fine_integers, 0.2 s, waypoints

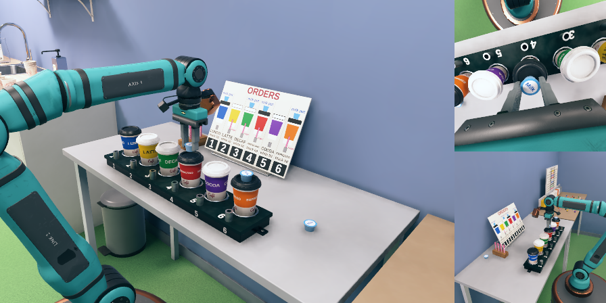R 363 123 174, 0 0 -100, -39 92 0, 36. Base. Camera 60 -871 572, 37 85 -37, 92 -39 2
36342,12295,17444,6276,-30772,-21,3585,0,0,0

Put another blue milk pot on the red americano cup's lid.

36287,12286,16261,6275,-30778,-19,3204,-8,9,-1
